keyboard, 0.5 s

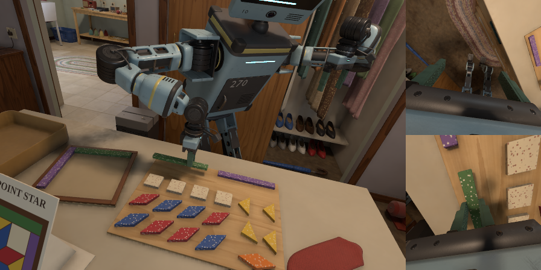R 15 527 661, 0 100 -1, -22 -1 -98, 23. L 526 250 848, 0 100 0, -85 0 -52, 110. Base. Camera 1362, 6 53 85, 99 -11 0

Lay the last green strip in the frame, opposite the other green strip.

R> a116 r10 s57 q4 x3
